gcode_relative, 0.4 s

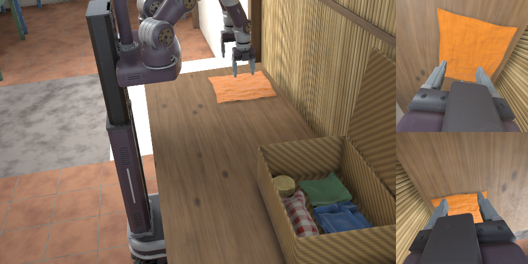R 441 62 190, 0 1 -100, -100 1 0, 71. L 438 322 180, -1 0 -100, 100 -1 -1, 72. Base. Camera 36 -1639 1011, 8 83 -54, 99 -15 -8

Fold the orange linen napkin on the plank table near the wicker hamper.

M100 (base) 1.1 74.2 0.1
